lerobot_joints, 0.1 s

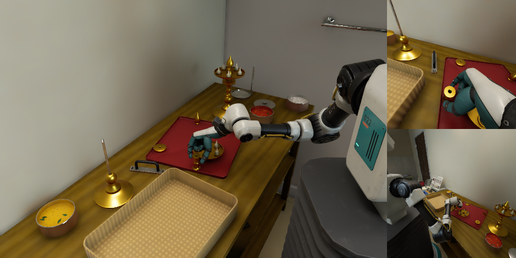R joints -9 37 119 18 -61 66, 450 -351 54, 26 35 -90, 80 -59 0, 22, tips 15 21 124, 15 73 125, 6 43 74, -10 40 67, -21 39 60. Torso joints 321. Base. Camera 423 505 728, 4 -84 -54, -100 -3 -2
{"j1.pos": -8.7, "j2.pos": 37.4, "j3.pos": 119.2, "j4.pos": 18.4, "j5.pos": -61.4, "j6.pos": 65.8, "grip.pos": 23, "thumb_x.pos": 14.8, "thumb_y.pos": 20.9, "thumb_z.pos": 124.1, "index_x.pos": 14.9, "index_y.pos": 73.4, "index_z.pos": 125.4, "middle_x.pos": 5.9, "middle_y.pos": 43.3, "middle_z.pos": 74.3, "ring_x.pos": -10.1, "ring_y.pos": 40.2, "ring_z.pos": 66.6, "little_x.pos": -21.0, "little_y.pos": 38.7, "little_z.pos": 59.5, "t1.pos": 321.0, "forward.pos": 0.0, "left.pos": 0.0, "turn_left.pos": 0.0}

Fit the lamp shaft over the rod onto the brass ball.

{"j1.pos": -8.7, "j2.pos": 37.4, "j3.pos": 119.2, "j4.pos": 18.4, "j5.pos": -61.4, "j6.pos": 65.9, "grip.pos": 19, "thumb_x.pos": 14.8, "thumb_y.pos": 24.9, "thumb_z.pos": 124.1, "index_x.pos": 14.9, "index_y.pos": 68.4, "index_z.pos": 125.4, "middle_x.pos": 5.8, "middle_y.pos": 44.1, "middle_z.pos": 74.0, "ring_x.pos": -10.2, "ring_y.pos": 39.8, "ring_z.pos": 66.3, "little_x.pos": -21.2, "little_y.pos": 39.1, "little_z.pos": 59.2, "t1.pos": 321.0, "forward.pos": -0.1, "left.pos": 0.1, "turn_left.pos": 0.0}
